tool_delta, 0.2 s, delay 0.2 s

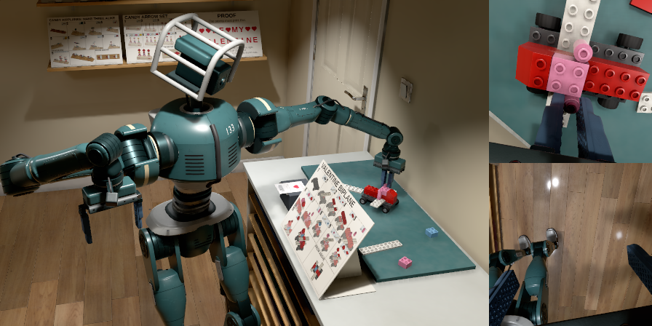R -296 720 1039, 0 100 0, -85 0 -52, 110. L 574 1041 1832, 1 100 -1, -76 1 65, 14. Base. Camera 1136, 1 46 89, 100 -1 0

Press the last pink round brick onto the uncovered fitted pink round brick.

R500499500 L500499496500500500493
